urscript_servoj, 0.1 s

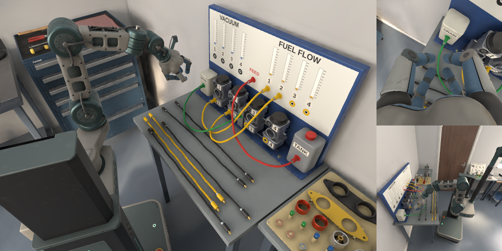R joints 20 62 -1 118 -19 31 108, 367 -471 186, 34 -46 -82, -94 -14 -31, 28, tips 0 -24 157, 24 0 158, 0 24 158, -24 0 158. Torso joints 549. Base. Camera -591 -282 800, 70 -14 -70, -26 -96 -7
servoj([0.3569, 1.0787, -0.0241, 2.0517, -0.3233, 0.5453, 1.8892])
rq_move(210)
set_thumb([0.000, -0.024, 0.157])
set_index([0.024, 0.000, 0.158])
set_middle([0.000, 0.024, 0.158])
set_ring([-0.024, 0.000, 0.158])
set_torso([0.549])
set_base([0.000, 0.000, 0.0000])

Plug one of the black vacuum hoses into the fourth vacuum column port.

servoj([0.4588, 1.0800, -0.0369, 2.0166, -0.5021, 0.7535, 1.7027])
set_ring([-0.023, 0.000, 0.158])
set_base([0.000, 0.000, -0.0002])
